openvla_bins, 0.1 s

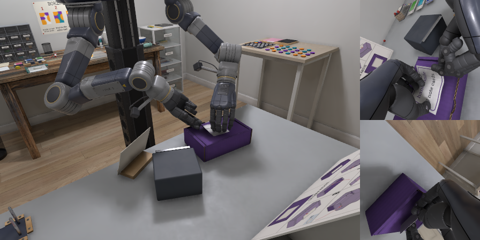R 58 15 753, 81 57 -15, 9 13 99, 0, tips 15 54 119, 23 49 125, 5 42 121, -10 43 56, -22 42 51. L 123 16 760, 4 88 48, 30 -47 83, 30, tips 15 -23 124, 21 -68 125, 4 -69 125, -12 -70 121, -28 -72 109. Base. Camera 473, -5 -87 -50

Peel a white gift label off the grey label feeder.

128 128 128 128 128 128 0 128 128 128 128 128 128 128 128 128 128 128 128 128 128 128 128 129 128 127 128 128 68 128 124 127 128 131 127 128 129 128 128 128 128 128 128 128 128 128 128
